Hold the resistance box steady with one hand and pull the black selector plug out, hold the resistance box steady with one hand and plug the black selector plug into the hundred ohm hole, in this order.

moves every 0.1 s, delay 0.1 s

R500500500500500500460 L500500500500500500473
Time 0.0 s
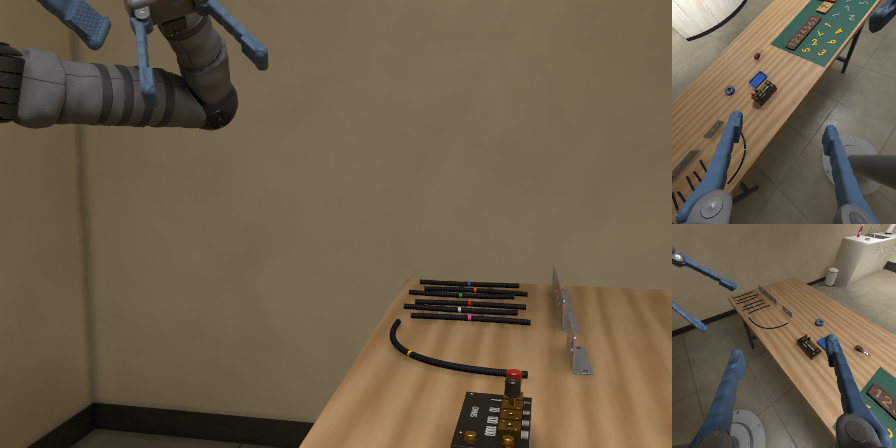C508 R458476413568549554569481430124e403497314 L462488470544573448410533471124e445491569

R505503501500500500460 L505503498501501500500
R514509502500499501460 L513509496502502500500
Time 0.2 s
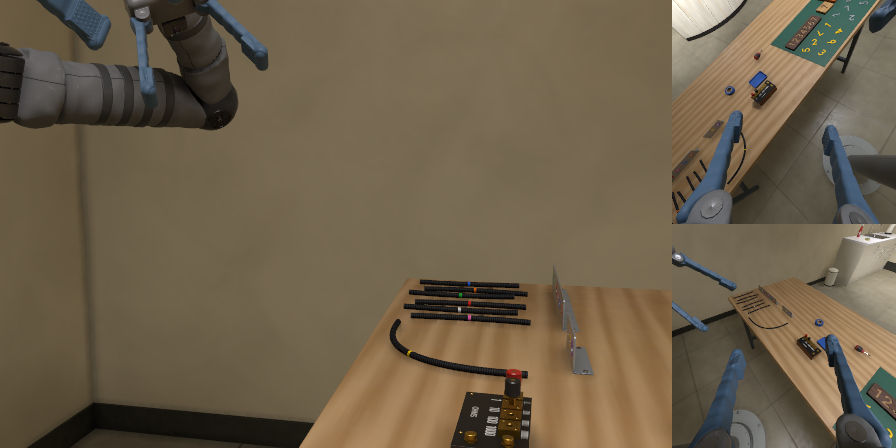C508 R458476413568549554569481430124e403497314 L462488470544573448410533471124e445491569

R526516504500499502500 L524516492503503501500
R537523505500498503500 L535523489504505501500
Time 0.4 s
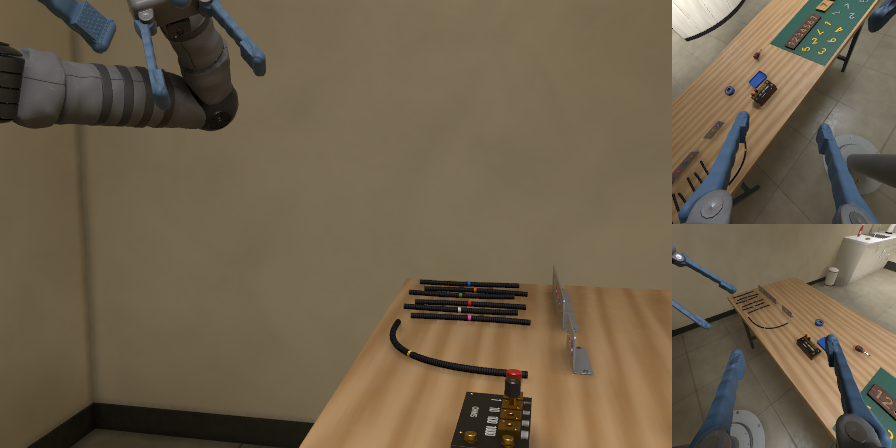C508 R461478413568550554569482430113e404498314 L465490469543574448410533473097e445492569

R547530507500498504460 L545529486505506502500
R555535508499498504460 L552535484506507502500
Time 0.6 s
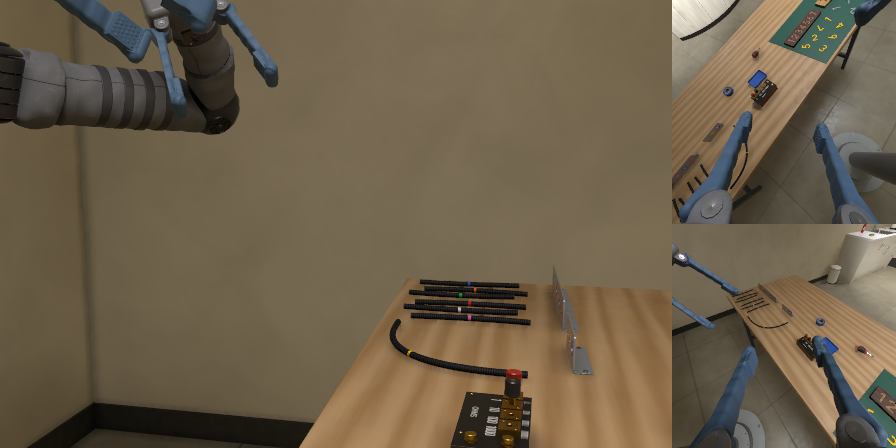C508 R468482414566551555571483431073e406501316 L471494467540576449408533476097e446494568

R560539509499498504460 L557538482507508502500
R562540509499498504471 L559540481507508502500
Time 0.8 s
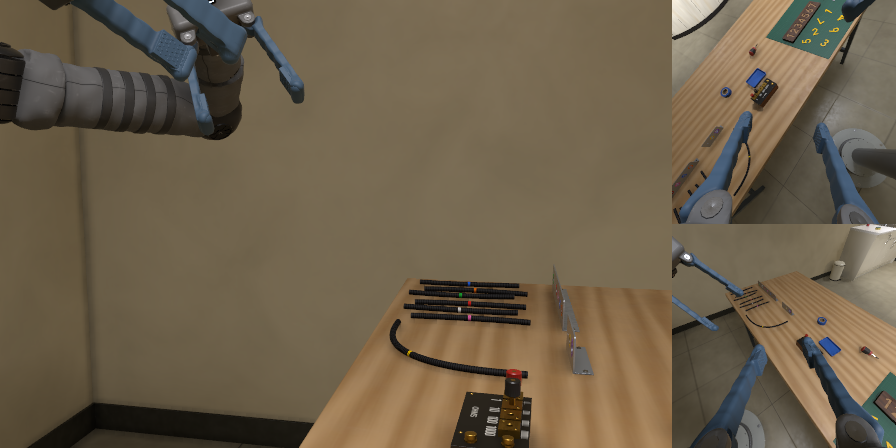C508 R477488416564553556572485432034e409504319 L480499464537578450407532481097e448496565

R562542510500498505500 L560541481507508501500e516514474
R563542510500498505500 L559542481507508501500e517514471
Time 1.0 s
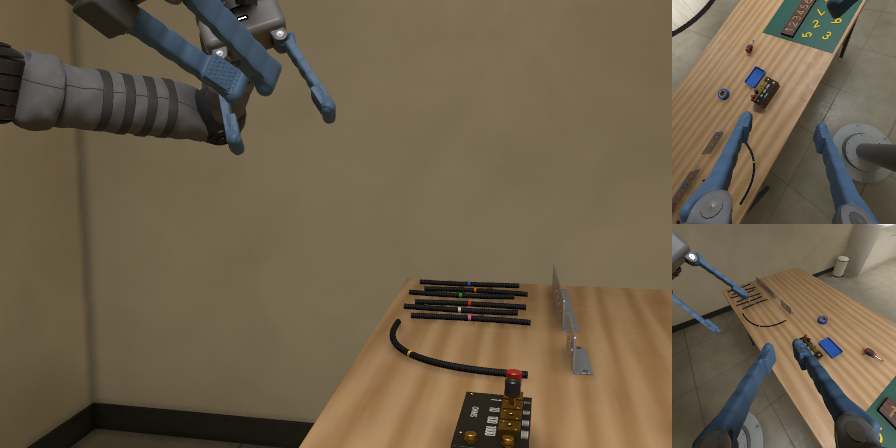C508 R486494417561555556573486433028e412507322 L489505462533581451406531487097e450498562

R562543510499498504500 L559543481507508501500
R562544510499498504500 L558544481507508501500
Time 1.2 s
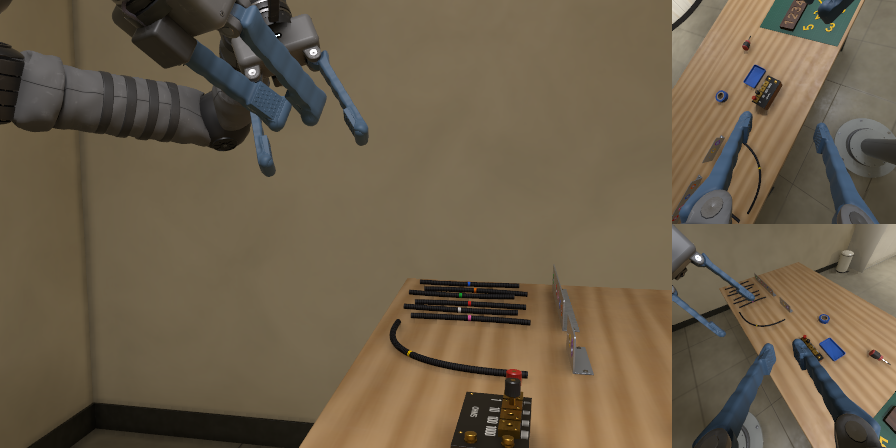C508 R496501419559557557575489434028e415510327 L498512459530583453405530492097e453500557

R561545510499498504500 L557545481508508501500
R560545511500498504500 L556546481508508501500
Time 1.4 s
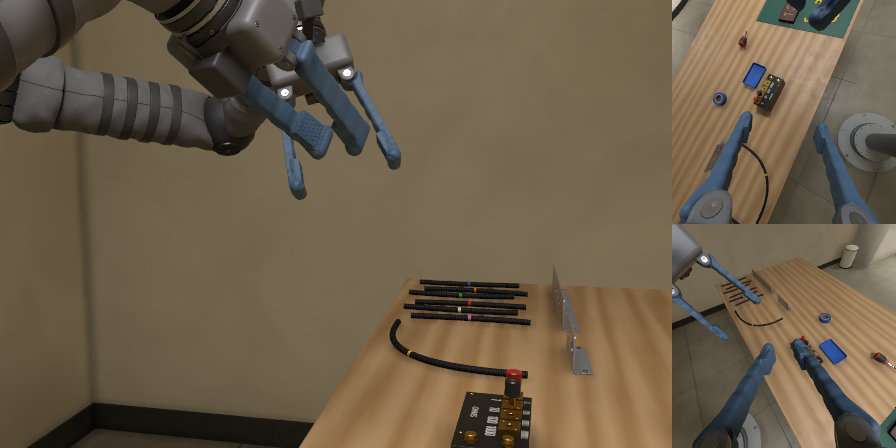C508 R505507420557559558576490436028e419512331 L507519456527585455404529498097e456501552

R559547511500498504500e524513536 L555547481508508501500
R558548511500498504500e524512539 L554548481507508501500
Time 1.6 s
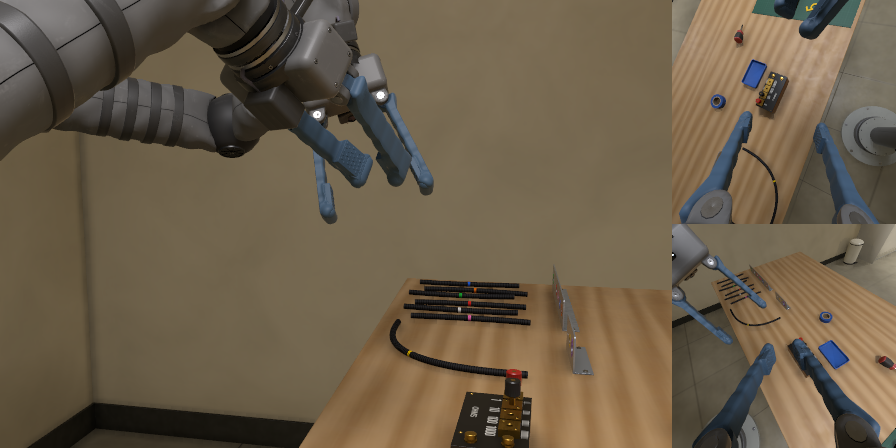C508 R514514422554560558577492437028e423514336 L515526453524587458404528504097e459501546

R556550512499498504500e524510541 L552550482507508502500
R554551513499498504500e524507543 L550552482507508501500
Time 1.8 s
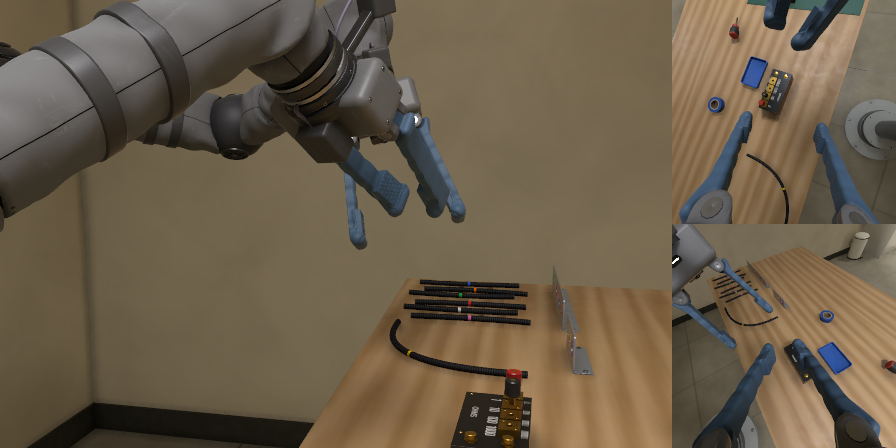C508 R523522424552562559578494438028e426515342 L523533450521589460404527509097e461502539

R550554513499498504500e523506545 L546555482507508501500
R547557514499498505500 L542559482507508501500
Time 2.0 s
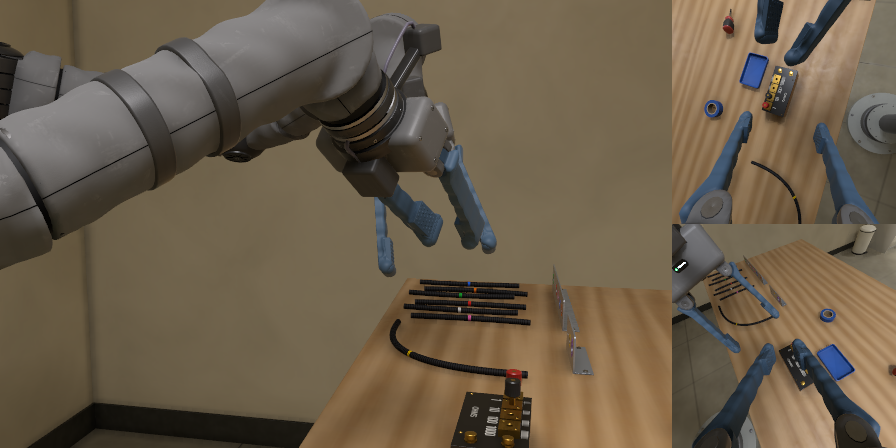C508 R531530426549563560579496439028e430516349 L531542447518591462404525514097e464503531

R540557514499498504500 L535559484507508501500
R533554514499499504500 L527556487507507501500
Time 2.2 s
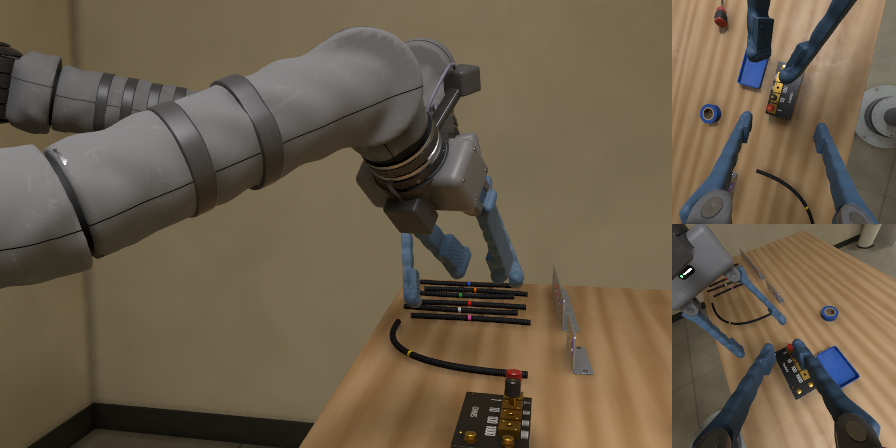C508 R538539428546565560580498440028e434516357 L537551445515592465405523520097e465503522

R523546512500499503500 L518548490506506500500
R516538509 L511538492504504500500
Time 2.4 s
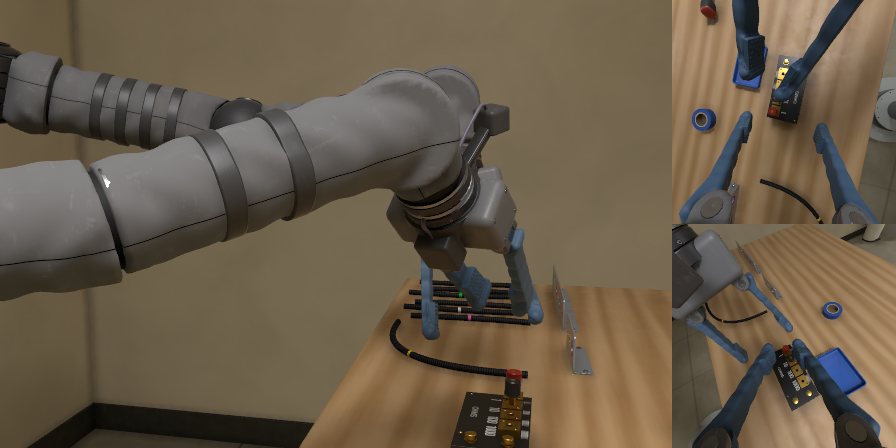C508 R542547430544566560581499441028e436517363 L540559443513594468405521524097e466504515

R509526506500500501500 L506527495503503500500
R505515504
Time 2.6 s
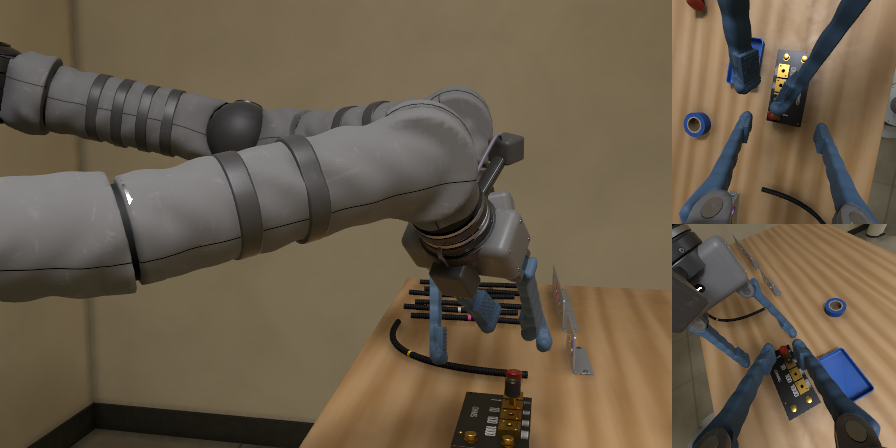C508 R544552431544566561581500442028e437517366 L541564442512594469406520526097e466505511

hold
hold
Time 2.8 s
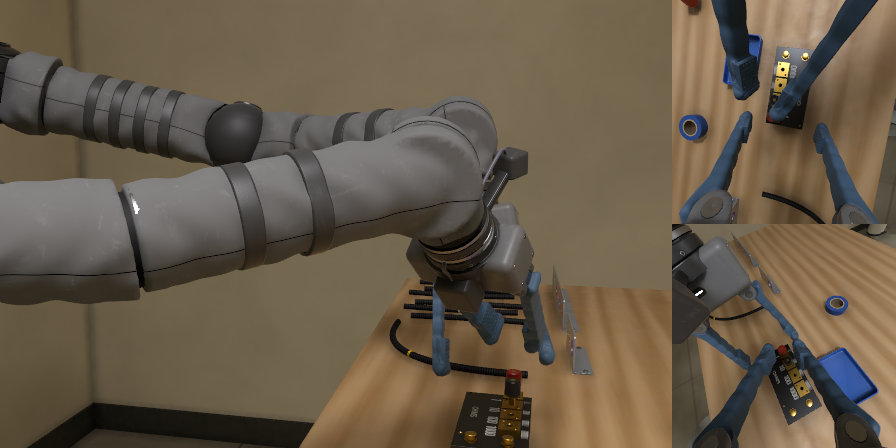C508 R545554432544567561581500441028e437518367 L542566442512595470406520527097e466505509

hold
hold
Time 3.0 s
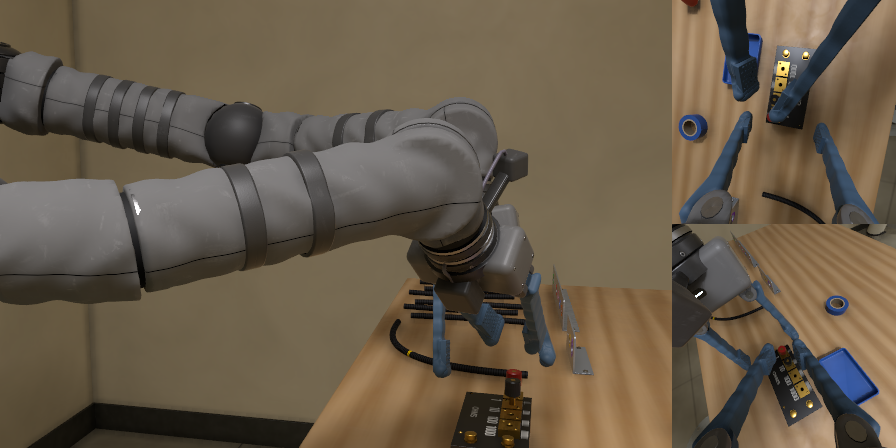C508 R545554432544567560581500441028e437518368 L542566442512595470406520527097e466506509

R500503500 L500506498
R500506499 L501513496
R500511499 L501522494
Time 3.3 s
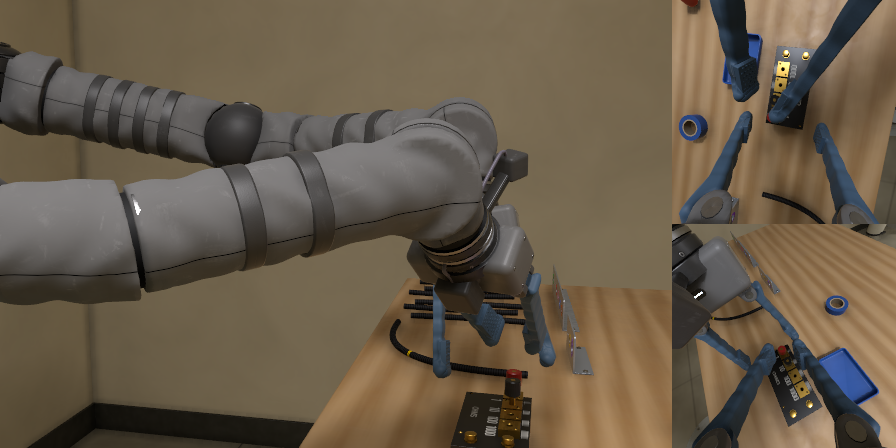C508 R545554432544567560581500441028e437518368 L542566442512595470406520527097e465506509

R500513499 L501526493
R500515499 L501526494
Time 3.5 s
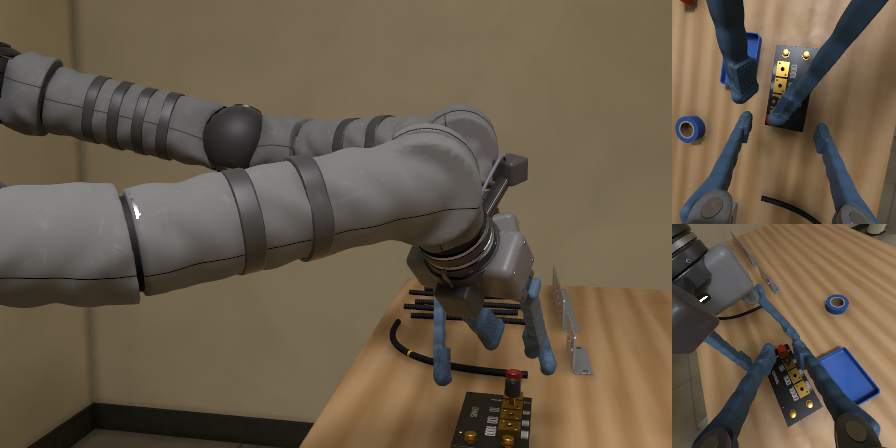C508 R545556432544567560581500441028e437519368 L542570440512595470406520527097e465508507

R500515499 L502523495500500499491
R500513499 L501517495
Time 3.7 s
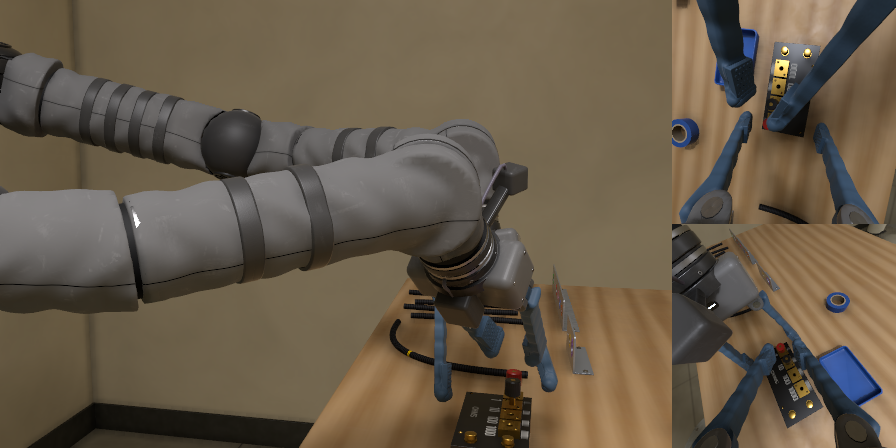C508 R545558432544567560581500441028e436520368 L542574440512595470406520527097e465509505

R500510499 L501513497
R500506499 L501508498
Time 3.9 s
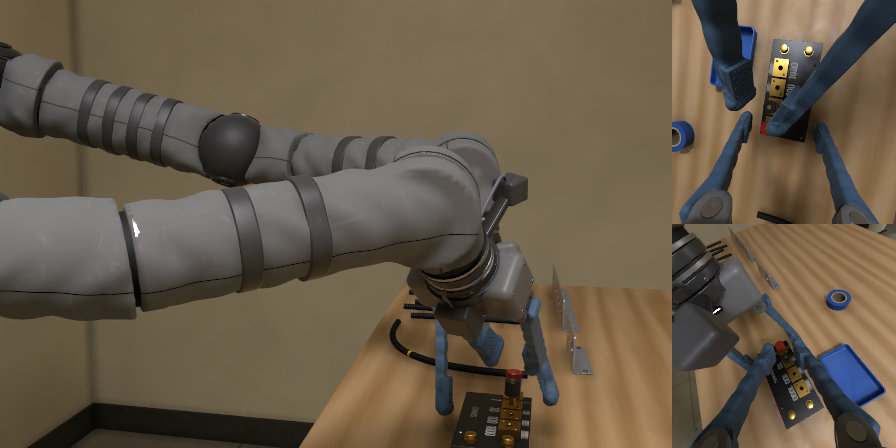C508 R545560432544567560581500441028e436520369 L542576439512595470406521527096e464510504

hold
hold
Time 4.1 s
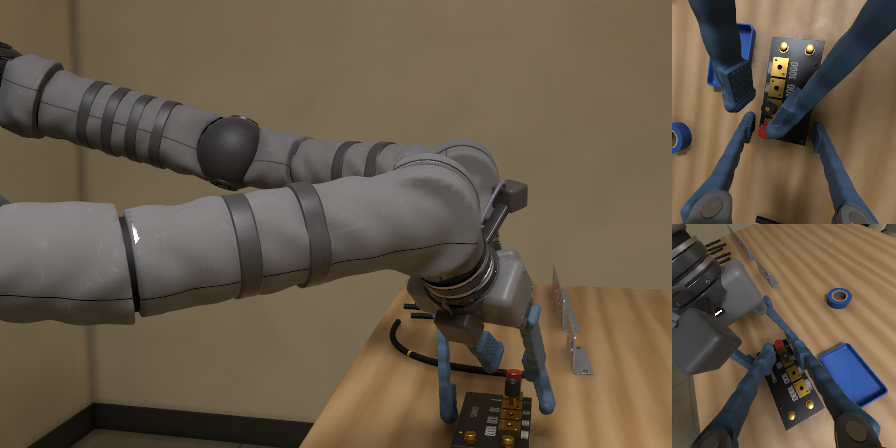C508 R545561431544567560581500441028e436521369 L543578439512595470406521527088e464510503

L500501500500500500460
L500500500500500500460
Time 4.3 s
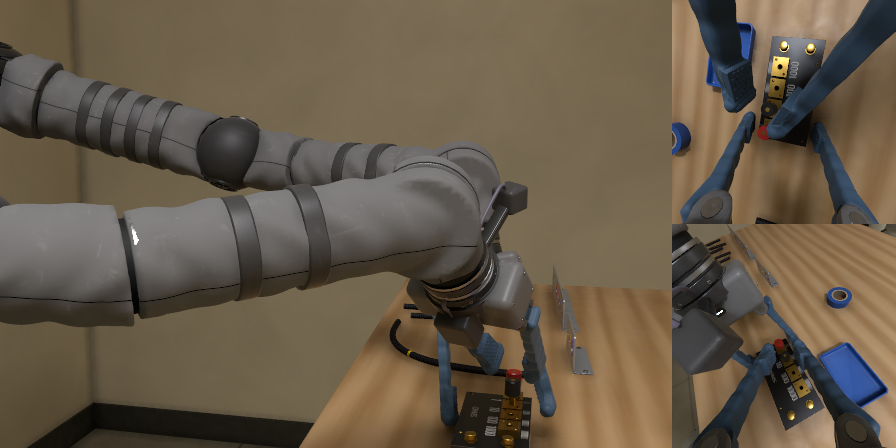C508 R545561431544567560581500441028e436521369 L543578439512595470406521527083e464510503

L500500500500500500472
hold
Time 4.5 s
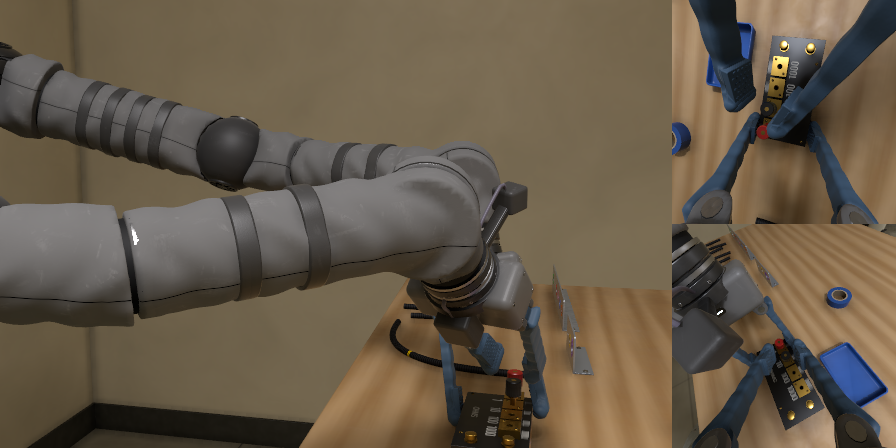C508 R545561431544567560581500441028e436521369 L543578439512595470406521527072e464510503

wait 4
R500505500 L499501500
R500511500 L499503500
R500516500500501500500 L499504501
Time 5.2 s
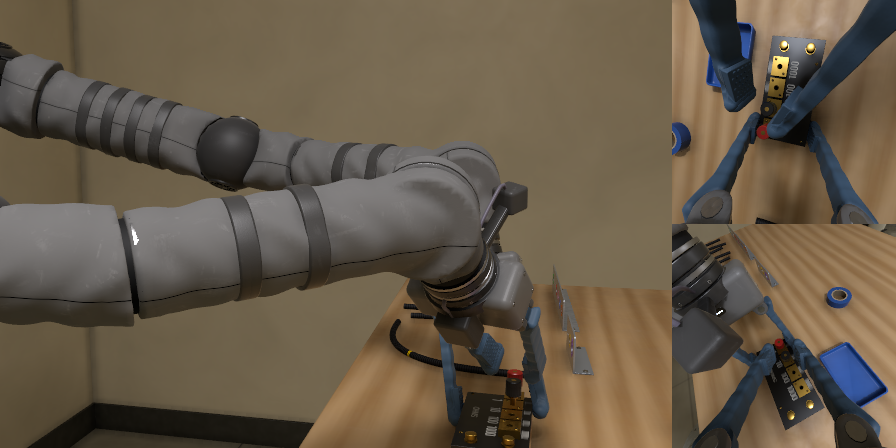C508 R545562431544567560581500441028e436521369 L543578439512595470406521527072e464510503

R500518500 L499505501
R500515500 L499507501
